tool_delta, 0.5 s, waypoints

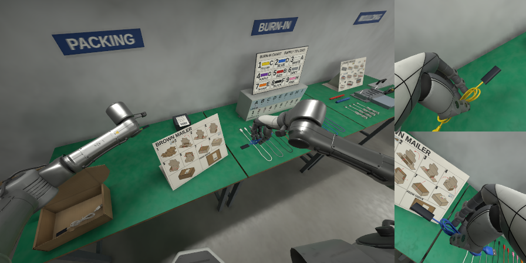R 266 472 425, 0 100 0, -46 0 89, 10, tips 15 31 135, 25 59 136, 7 54 135, -11 53 132. L -348 552 551, 0 100 1, 52 1 -86, 10, tips 16 -35 135, 25 -64 135, 6 -59 135, -11 -57 131. Base. Head -8 45. Camera 1602, 0 71 71, 100 0 0

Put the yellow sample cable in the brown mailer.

R500500500500500500490t497517495i499494498m500497498r500496499 L444606455503500505490t501480494i499510496m500505498r499503499 B500500500
